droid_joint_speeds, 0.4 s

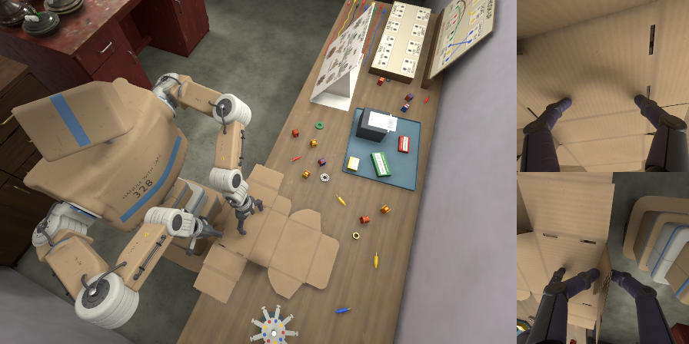R joints 113 16 -103 121 -65 1 11, 346 -74 854, 15 21 -97, -98 -6 -17, 8, tips 0 -12 144, 0 12 145. L joints 110 -6 -114 81 -64 8 78, 452 31 818, 22 -4 -97, 18 98 0, 95, tips 0 56 146, 0 -56 146. Torso joints 391. Base. Camera 605 -187 1785, -20 39 -90, 91 41 -3

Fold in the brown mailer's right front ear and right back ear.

[0.00, 0.00, 0.00, 0.00, 0.00, 0.00, -0.01, 0.94, 0.000, -0.005, 0.001, 0.000, 0.013, 0.006, 0.00, 0.00, 0.00, 0.00, 0.00, 0.00, 0.00, 0.28, 0.000, 0.000, 0.000, 0.000, 0.000, 0.003, 0.000, 0.000, 0.000, 0.000]
